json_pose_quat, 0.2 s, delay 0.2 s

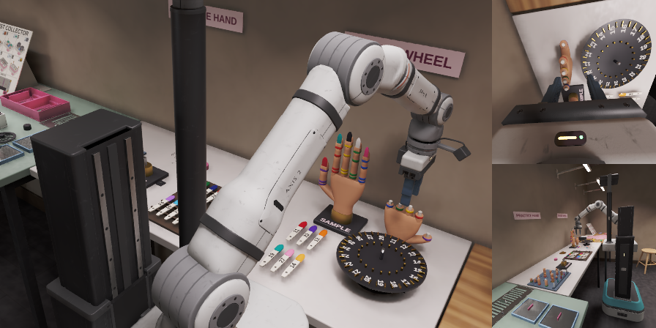R 214 608 971, 0 0 -100, -7 -100 0, 50. Base. Camera 373 -398 1558, -46 74 -49, 84 54 4
{"arm": {"position": [0.214, 0.608, 0.971], "rotation": [0.001, 0.999, -0.037, 0.002], "gripper": 0.050}, "base": [0.000, 0.000, 0.000]}

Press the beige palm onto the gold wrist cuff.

{"arm": {"position": [0.206, 0.634, 0.959], "rotation": [-0.002, 0.999, -0.054, 0.005]}}
